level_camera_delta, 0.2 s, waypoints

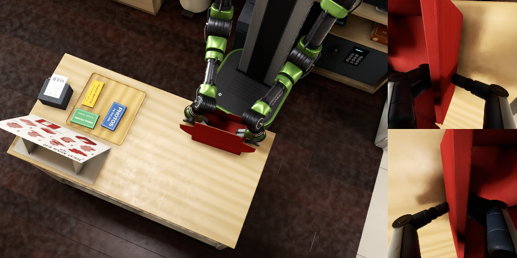R 44 1759 618, 18 97 -17, 93 -23 -29, 3, tips 0 -12 127, 12 9 129, -12 8 129. L 257 1752 541, -32 95 1, 89 30 -34, 10, tips 0 6 124, 12 -21 130, -12 -20 130. Base. Camera 2548, 1 95 32, 100 -1 0

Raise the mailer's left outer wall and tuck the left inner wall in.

R500503501499500499497t500505500i500488491m500486489 L500506499495499487490t500492497i500511494m500513494 B500500500
